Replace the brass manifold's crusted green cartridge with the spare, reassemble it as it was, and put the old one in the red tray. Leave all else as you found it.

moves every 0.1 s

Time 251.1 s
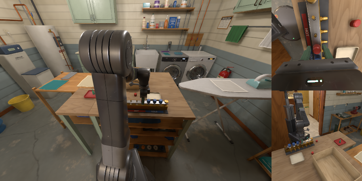C535 R514621378500600500505500600042e484515305

R500490500
R500473499
R496470509
R489483527
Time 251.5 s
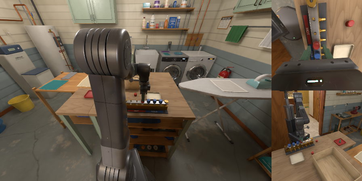C535 R513612380500600500505500600042e483514302

R485495540
R484499543
R484500543
R484500543
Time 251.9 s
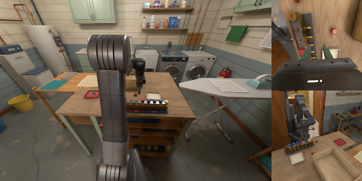C535 R506611398500600499505501600042e483518316

R485501543501499500500
R485504541
R487515534501500500500
R492530521
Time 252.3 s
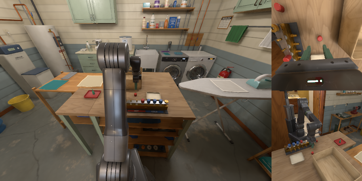C535 R501613415500600499505501600042e481525331

R496536509
R499532502
R500521499
R500509498
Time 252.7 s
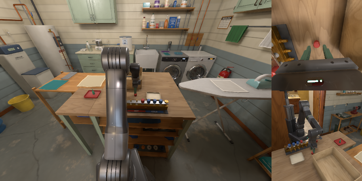C535 R499628419500600500505500600042e481529338

hold
hold
hold
hold
R500513499
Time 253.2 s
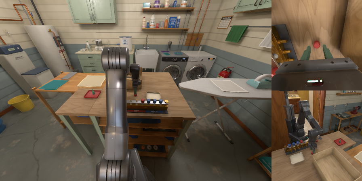C535 R499629419500600500505500600042e481529338

R500526499
R499523500
R499512499
R500504498
